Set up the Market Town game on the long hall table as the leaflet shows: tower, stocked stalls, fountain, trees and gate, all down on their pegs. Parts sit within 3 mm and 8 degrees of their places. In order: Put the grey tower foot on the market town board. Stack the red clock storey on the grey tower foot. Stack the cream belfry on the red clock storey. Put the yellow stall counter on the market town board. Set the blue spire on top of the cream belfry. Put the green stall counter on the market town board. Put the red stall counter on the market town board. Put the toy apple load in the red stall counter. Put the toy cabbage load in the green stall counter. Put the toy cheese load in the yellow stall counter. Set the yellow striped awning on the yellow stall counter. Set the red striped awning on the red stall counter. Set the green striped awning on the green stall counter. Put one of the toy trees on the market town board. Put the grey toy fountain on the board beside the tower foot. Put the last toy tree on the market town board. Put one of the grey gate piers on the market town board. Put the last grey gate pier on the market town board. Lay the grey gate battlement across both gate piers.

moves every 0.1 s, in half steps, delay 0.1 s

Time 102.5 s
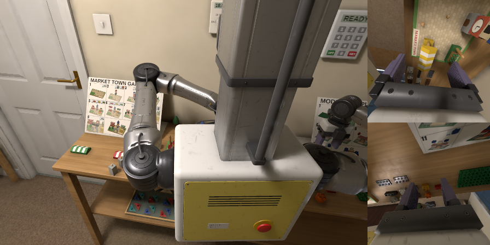C534 R648636409500600500598500482052e683606337 L535631401501600500510500599094e461576436

L379478528500454503500e353492448
L376490528499446502500e350502433
L375498530500444500500e350516420
L375504530502444501500e359528409
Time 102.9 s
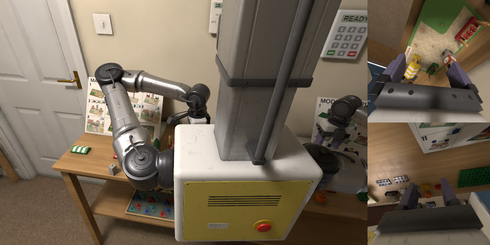C534 R648636409500600500598500482052e683606337 L509626407500600500477500597094e429575425

L375510530500444503500e370538400
L375516530499444502500e383544390
L378522530499444502500
L378528530500444503500
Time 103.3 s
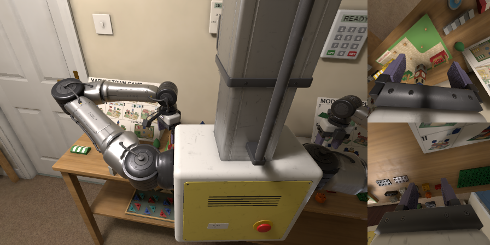C534 R648636409500600500598500482052e683606337 L482627413501600500440501580094e401583403

L379534528500444503500
L380540530500444500500
L384550528500446500500
L387560528500452503500
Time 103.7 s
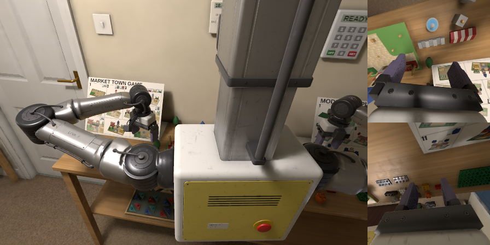C534 R648636409500600500598500482052e683605337 L457634419501600500413501549094e385595379

L398572524500460503500
L414584521500472503500
L437584515500482503500
L464572509502490501500
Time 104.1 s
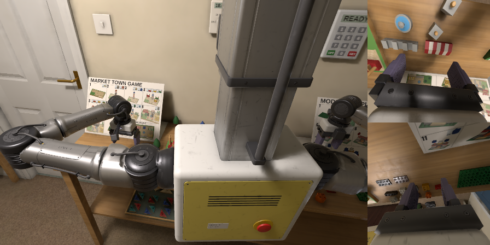C534 R648636409500600500598500482052e683605337 L435649424500600499402501522094e381602363

L483550504
L496524502
hold
L500502500
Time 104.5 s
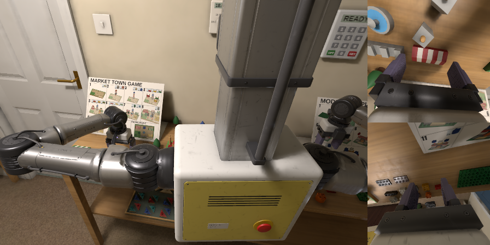C534 R648636409500600500598500482052e683605337 L430659425500600500402500518094e380605361

hold
L500504500
L498514499
L498524499
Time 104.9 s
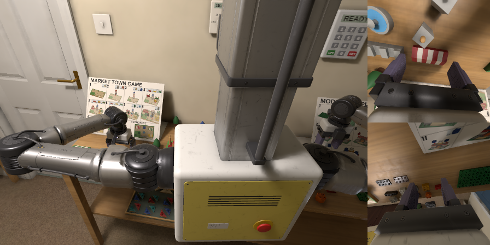C534 R648636409500600500598500482052e683605337 L430660425500600500402500518094e380605361

L498532499
L500532500
L500528500
L500520500500498500481
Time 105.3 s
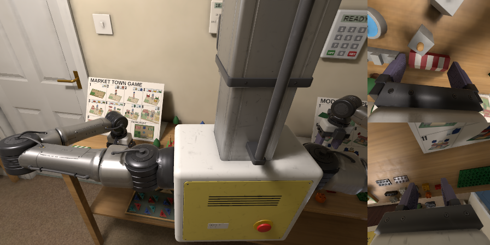C534 R648636409500600500598500482052e683605337 L430665425500600500402500518094e380606362

L500510500
L500504500500500500500
hold
hold
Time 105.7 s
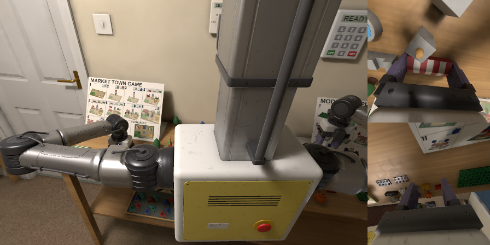C534 R648636409500600500598500482052e683605337 L430669425500600500401500517084e380606362

hold
hold
L503482500
L507460501
L529436506
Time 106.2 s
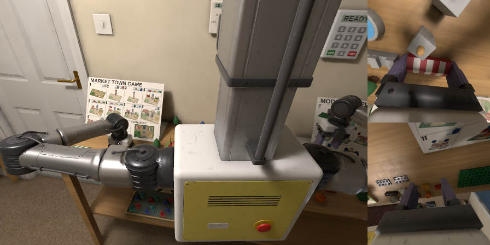C534 R648636409500600500598500482052e683605337 L431666425500600500401500517084e380606362

Re502500501 L555422510e508476543
L585424514e519466574
L604434517
L614448518
